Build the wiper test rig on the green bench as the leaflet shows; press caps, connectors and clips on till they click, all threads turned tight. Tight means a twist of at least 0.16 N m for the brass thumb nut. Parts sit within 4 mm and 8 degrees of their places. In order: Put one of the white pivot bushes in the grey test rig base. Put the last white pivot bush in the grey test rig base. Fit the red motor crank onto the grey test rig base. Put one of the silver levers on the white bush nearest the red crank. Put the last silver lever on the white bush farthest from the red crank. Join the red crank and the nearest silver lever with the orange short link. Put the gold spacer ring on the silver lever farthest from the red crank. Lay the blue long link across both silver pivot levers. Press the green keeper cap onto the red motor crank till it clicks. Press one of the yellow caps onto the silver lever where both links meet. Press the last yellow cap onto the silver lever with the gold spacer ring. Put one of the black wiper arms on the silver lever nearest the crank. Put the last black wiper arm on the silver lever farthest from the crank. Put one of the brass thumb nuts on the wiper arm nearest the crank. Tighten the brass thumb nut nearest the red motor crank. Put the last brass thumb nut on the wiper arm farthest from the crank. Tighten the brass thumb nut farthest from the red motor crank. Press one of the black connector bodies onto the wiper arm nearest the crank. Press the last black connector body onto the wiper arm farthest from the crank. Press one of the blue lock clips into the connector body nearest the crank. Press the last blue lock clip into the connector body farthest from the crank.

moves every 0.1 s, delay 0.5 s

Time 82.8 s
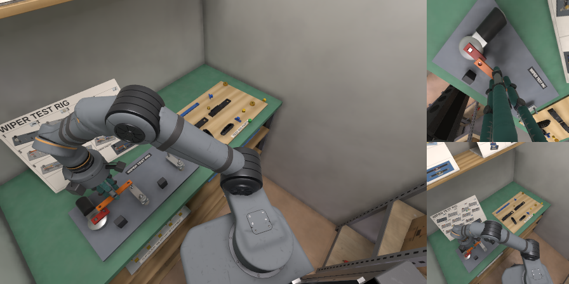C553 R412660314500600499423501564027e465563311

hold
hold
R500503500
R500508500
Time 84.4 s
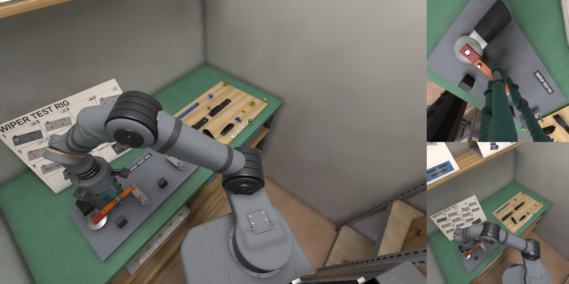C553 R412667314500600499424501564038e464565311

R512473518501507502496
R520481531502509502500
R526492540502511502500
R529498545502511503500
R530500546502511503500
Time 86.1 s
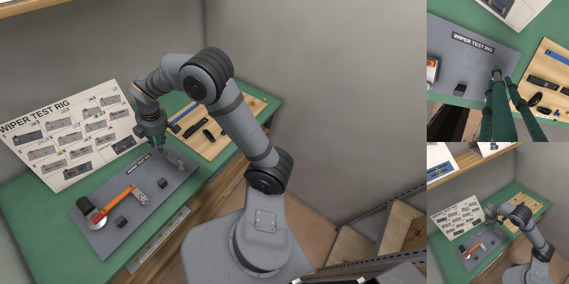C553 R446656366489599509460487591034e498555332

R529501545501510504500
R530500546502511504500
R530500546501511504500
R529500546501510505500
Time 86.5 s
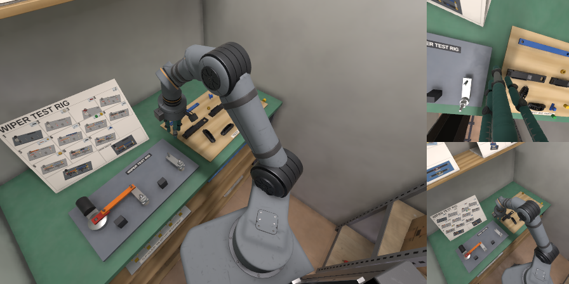C553 R460656386485598513476484596034e508556341

R529501546501510505500
R530500546501510505500
R529500545501510505500
R527502543501510504500
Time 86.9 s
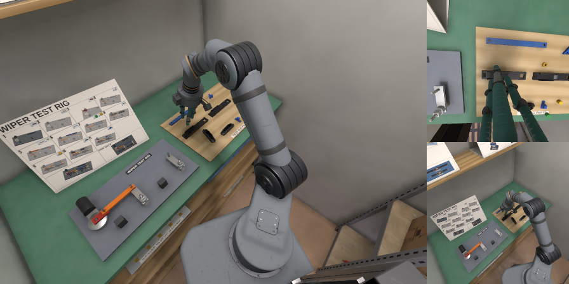C553 R475656409481597517495482598034e517561352

R521509535501508503500
R515515525501506503500
R508516513
R503512504
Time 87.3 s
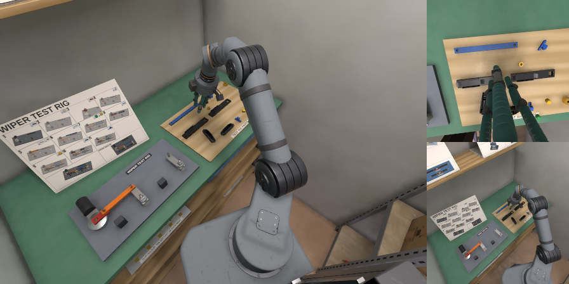C553 R486656427477595520509482598034e523566360

R500506500
hold
hold
hold
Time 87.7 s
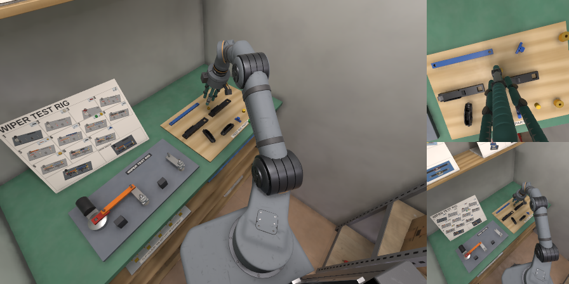C553 R496660442474594522522483596034e527576370

R500500500
hold
hold
R498506502
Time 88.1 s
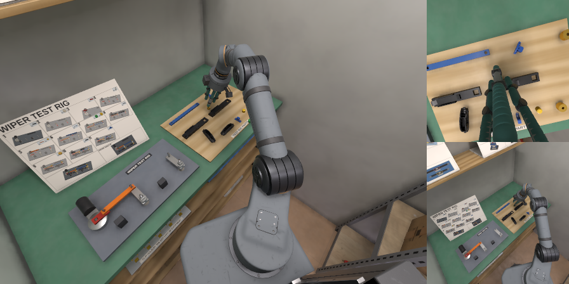C553 R497663443474594523522482596034e528578370

R496512503
R494518504
R494520505
R495517504
R496512503
hold
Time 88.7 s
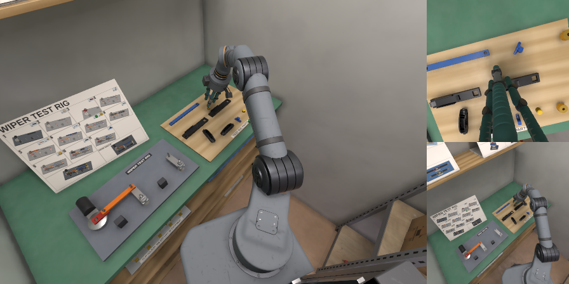C553 R496666444474594523522482596034e527580371

hold
hold
hold
R500500500500500500466
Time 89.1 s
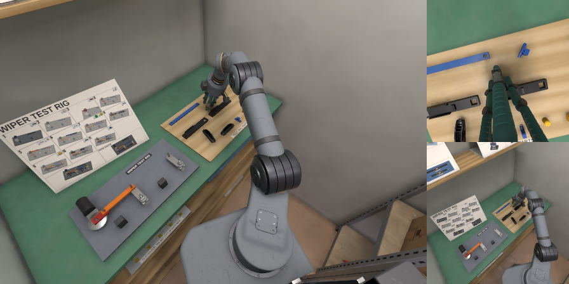C553 R494673445474594523522482596034e525585374

hold
hold
hold
hold
hold
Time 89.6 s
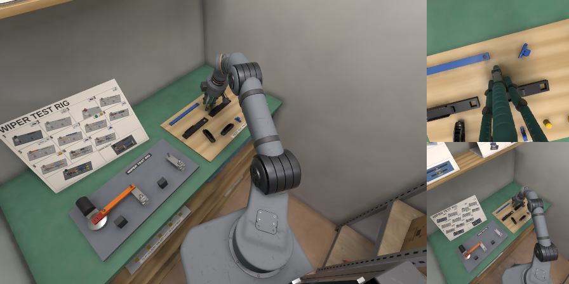C553 R494673445474594524522482596034e525585374

hold
hold
hold
hold
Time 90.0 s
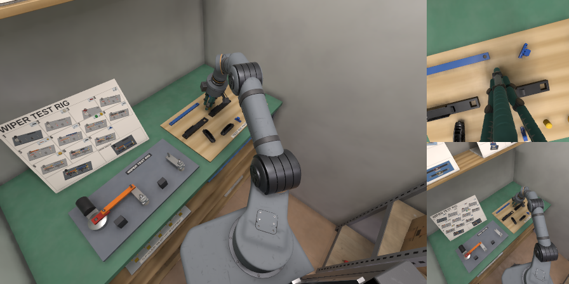C553 R494673445474594523522482596022e525585374

R500493499
R499486497500499500500
R494480487499495499500
R488479475499490498500
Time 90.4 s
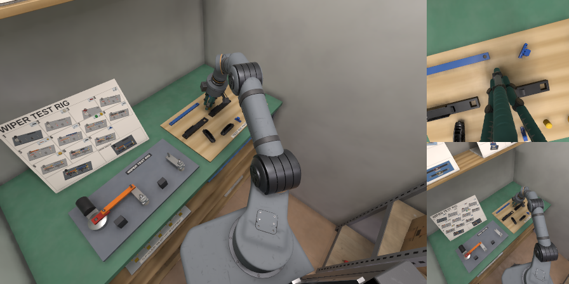C553 R494673445474594523522482596021e525585374

R483482463499486498500e498478482
R479487455498484498500
R478490452498483498500
R477491452498483499500
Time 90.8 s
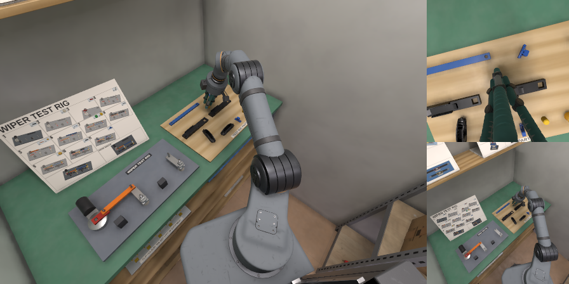C553 R493668443474594523519482596021e525581372

R476491452497483500500
R476490451497482500500
R477490452498483500500
R476490451498483500500
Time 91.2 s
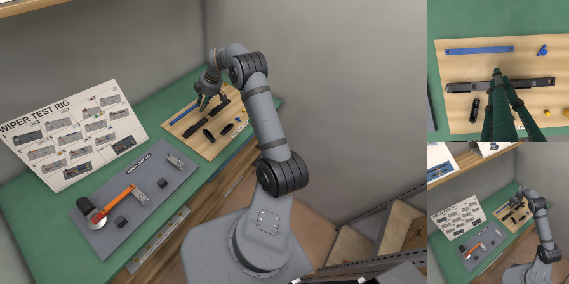C553 R485662428473595517500482598021e524573365

R476490451498483500500
R476490451498482501500
R477490452498483502500
R477490452498483502500
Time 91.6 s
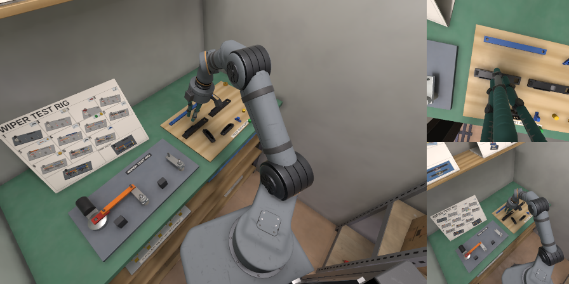C553 R475657407470595508474484595021e522564355

R477491453499483502500
R478492455499484502500
R482497464499487502500
R487503473499490502500
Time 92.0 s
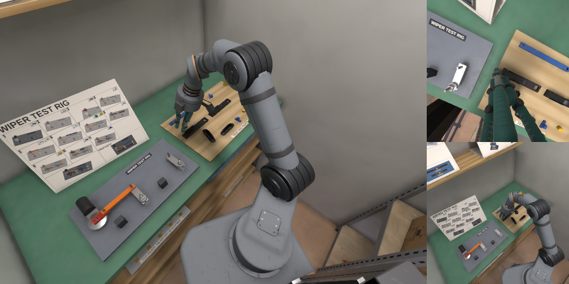C553 R465653386468595499451485586021e519557345

R493508485
R497510494
R500507499
hold
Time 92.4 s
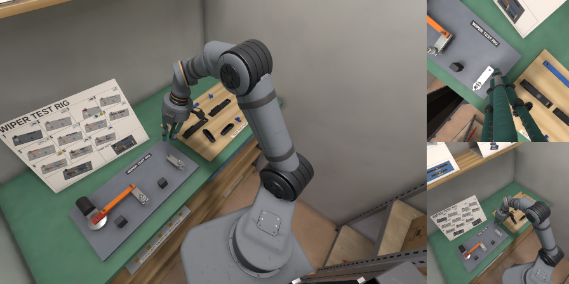C553 R454649365467594490431483571021e516553336

hold
hold
hold
hold
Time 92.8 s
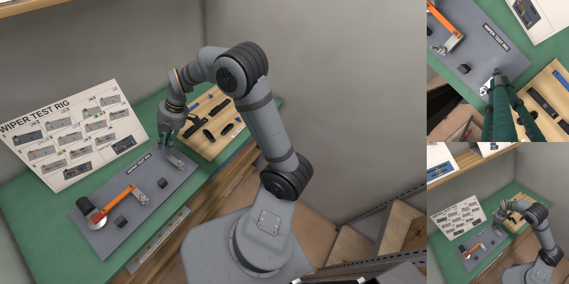C553 R452653360466593488428483568021e514554335

hold
R499505500
R498510499
R498513499
R499513499
R500510500
R500507500
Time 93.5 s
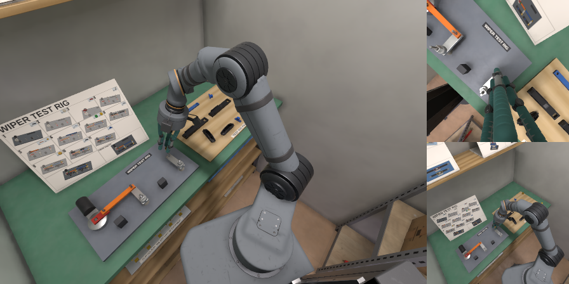C553 R452653361466593488428483568021e514554335

R500504500
hold
hold
hold
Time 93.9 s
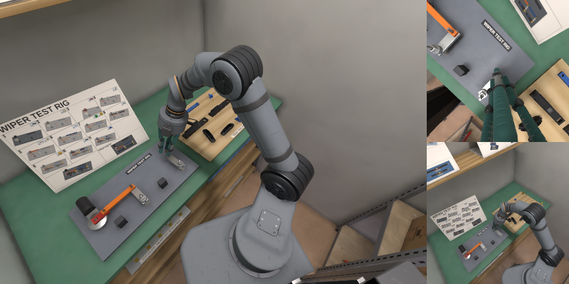C553 R452659360466593488428483568021e512556337

R500506500
R500512500
R500513500
R500511500
R500506500500500499500
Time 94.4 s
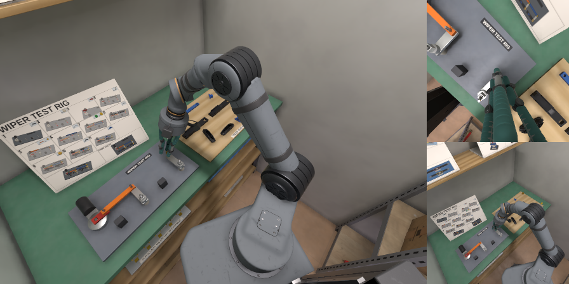C553 R452660360466593488428483568021e512557337

R500502500500500499510
R500501500500500500509
hold
hold
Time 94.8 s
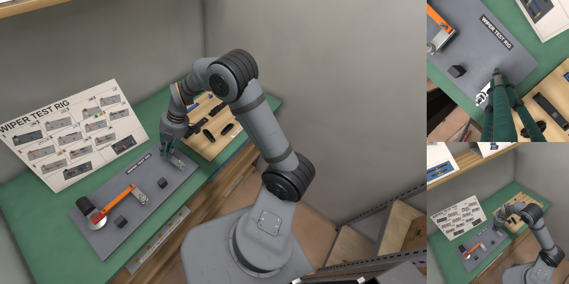C553 R452665360467593488428483568021e510559338

hold
hold
R500493500
R500485502500501500500
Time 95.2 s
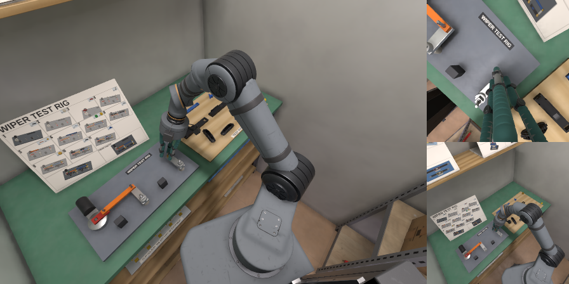C553 R452665360467594488428483567030e510560338

R501476509499506498500e506492497
R502472518498512495517e503493500
R504480533498518493500
R505492546498521492500
R505500553498522492500
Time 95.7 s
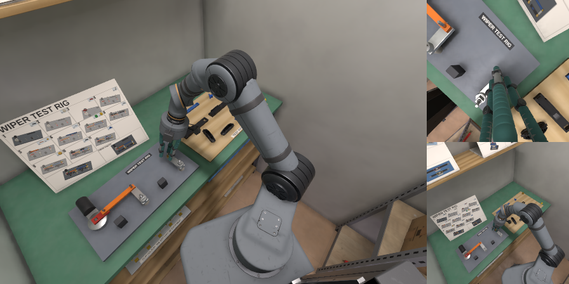C553 R452663360467594488428483568030e511558338

R505503555499522492500
R506504555500522493500
R506505554501522493500
R507505554501522494500
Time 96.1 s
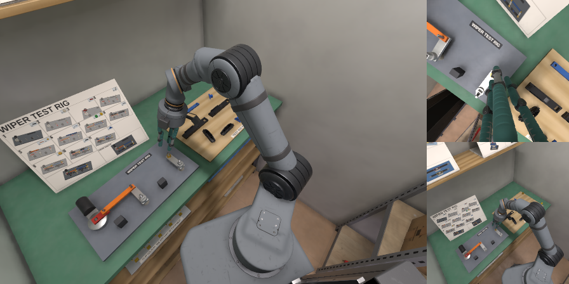C553 R453654368471595491440489579034e511556339

R506504555502522494500
R506504554502521494500
R505505550503520495500
R504511540503517496500
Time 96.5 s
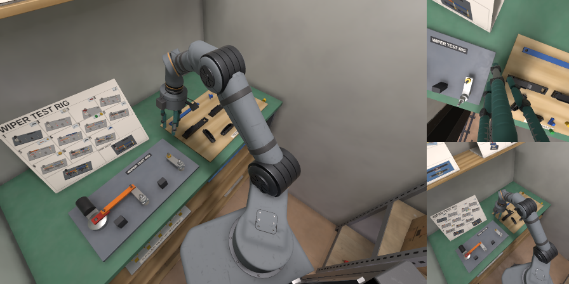C553 R456655391480598496468497595047e505563351

R503516529502512497500
R501517516502506499500
R499514507
R500506502
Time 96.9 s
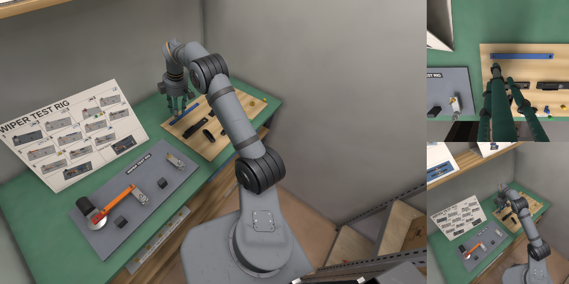C553 R459656417490599502504498600047e494579366

hold
hold
hold
hold
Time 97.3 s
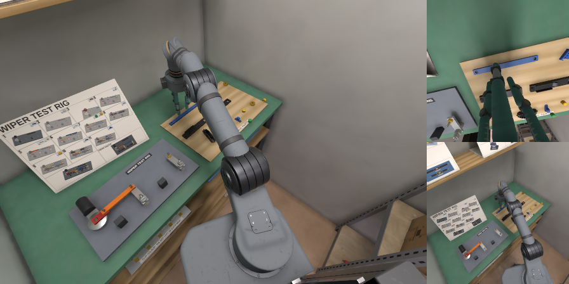C553 R461663427493600505519496598047e491589370

hold
R500501500
hold
hold
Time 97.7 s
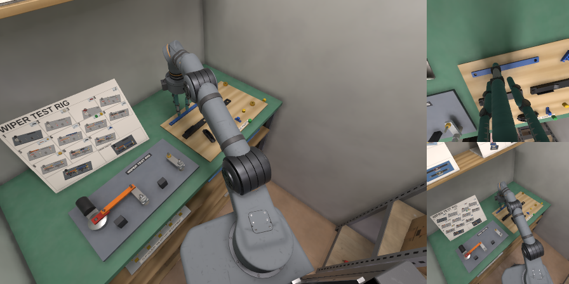C553 R460664428493600506518495598047e491588370

hold
R500506500
R500512500
R500519501
R500521501
R500518500
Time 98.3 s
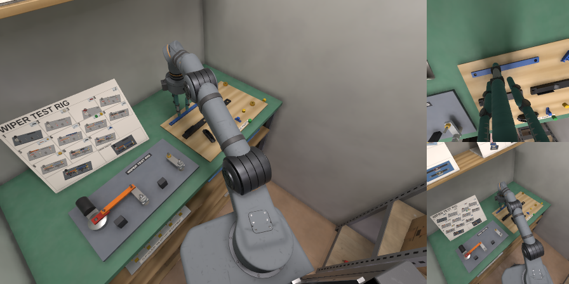C553 R460664428493600506518495598047e491588370

R500512500
R500506500500500500500
hold
hold
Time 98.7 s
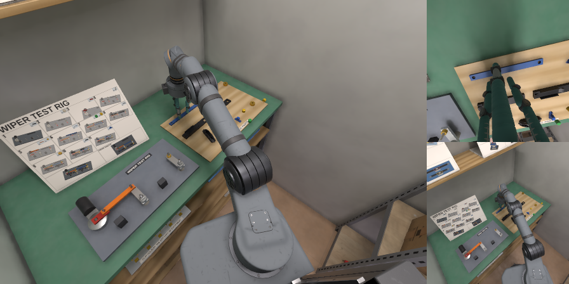C553 R460670428493600506518496598047e491590371

hold
R500501500500500500490
R500501500500500500490
R500501500500500500490
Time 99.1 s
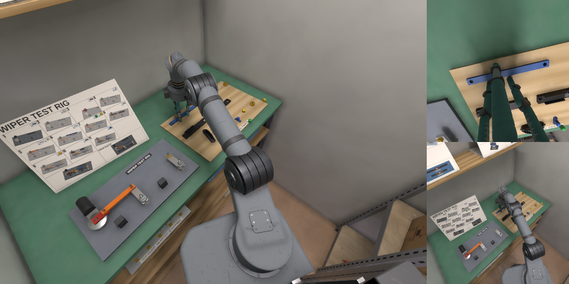C553 R461674428494600506518496598047e491593371

R500501501500500500460
hold
hold
R499500500
hold
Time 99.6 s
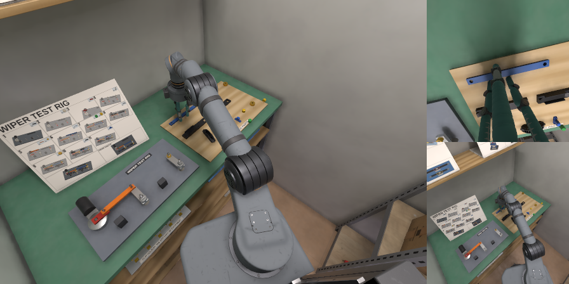C553 R461674428494600506518496598038e491593371

hold
hold
hold
hold
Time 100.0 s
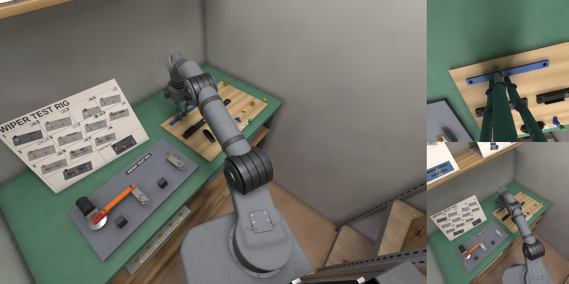C553 R461674428494600506518496598028e491593371

R499493499
R499486497
R497480487e504480491
R494478474e506470484
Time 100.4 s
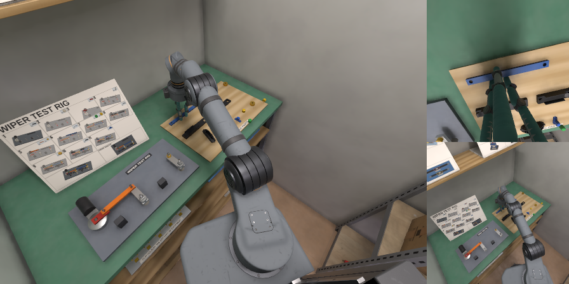C553 R461674428494600506518496598028e491593371

R491482461e507465476
R489488452
R487491448499499499500
R487491448
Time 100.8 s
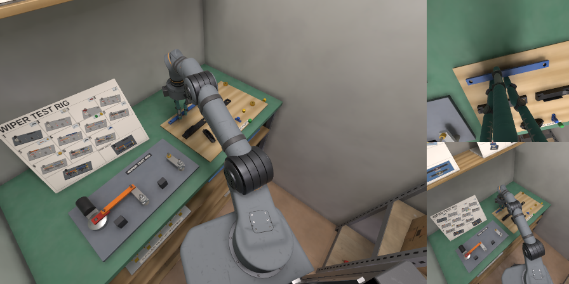C553 R460671426494600506518496598028e491591371

R486491448
R486490449
R486490449
R486491449
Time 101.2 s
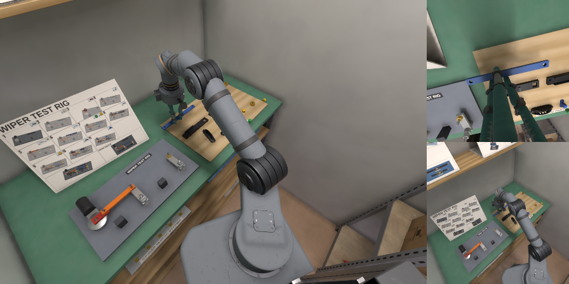C553 R455663406494600507518495598028e494573357

R486491449
R486491449
R485491449
R486491449
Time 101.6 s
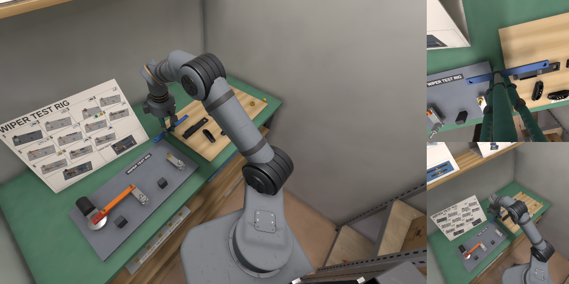C553 R449660386494600506518495598028e494565347

R487492450
R488493454
R490497462
R492503472499500499500
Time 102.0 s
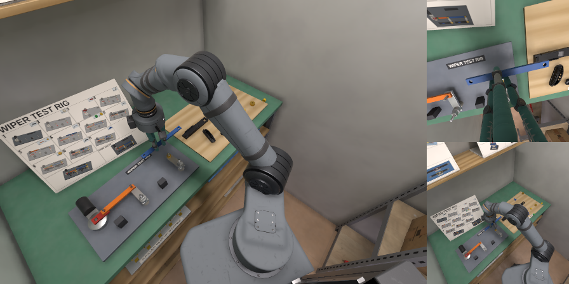C553 R442655361494600506518495598028e493557331

R495509485e495507495
R498511494499500500500
R501506499
hold
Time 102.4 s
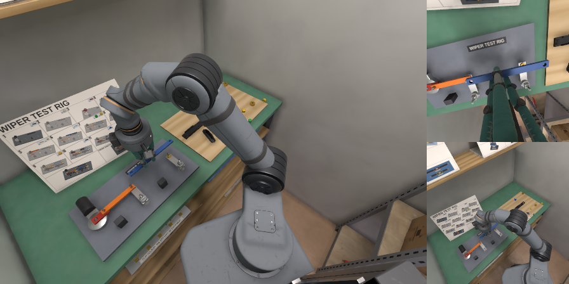C553 R437653343494600506518496598028e492554323

hold
hold
hold
hold
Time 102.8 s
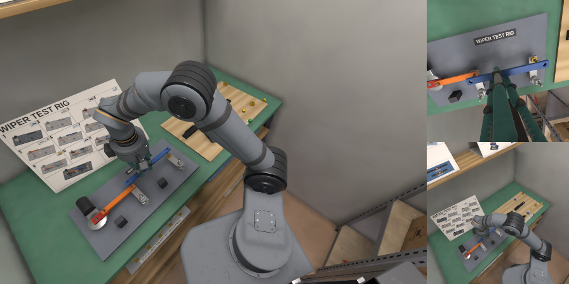C553 R435656337495600504518497598028e490556320

hold
R499506500
R498512500499499499500
R499513500
R499510500
hold
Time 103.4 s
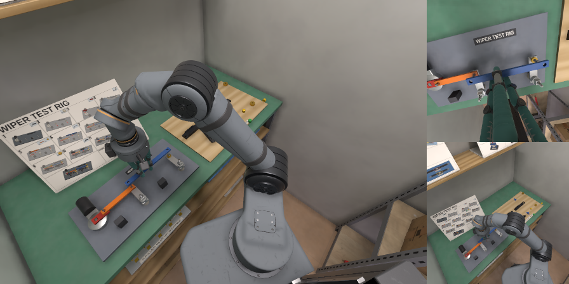C553 R436656337494600504518497598028e490556320

hold
R500500501
hold
R500501500
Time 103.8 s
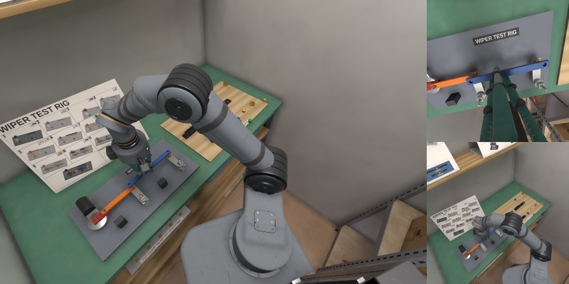C553 R435661337496600503517498598028e488558321

R500504500
R500507500
R500508500
R500506500
R500503500
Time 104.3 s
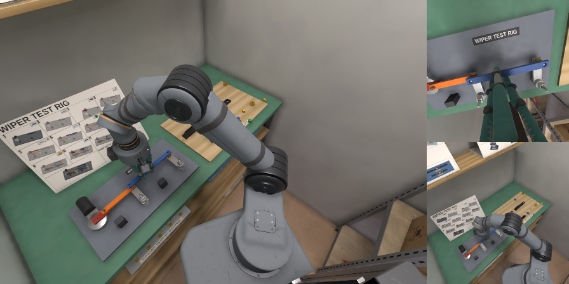C553 R435662337495600503517498598028e487558321

R500502500500500500510
hold
hold
hold
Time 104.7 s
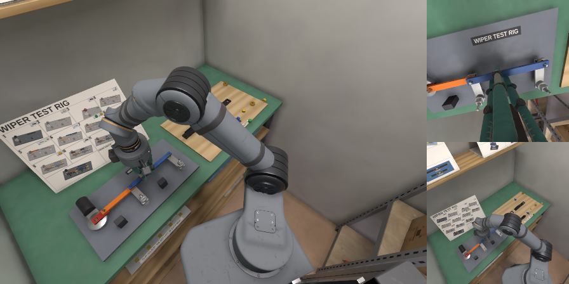C553 R435664337495600503517497598028e487559321

hold
hold
R500492500
R501484501500501500500
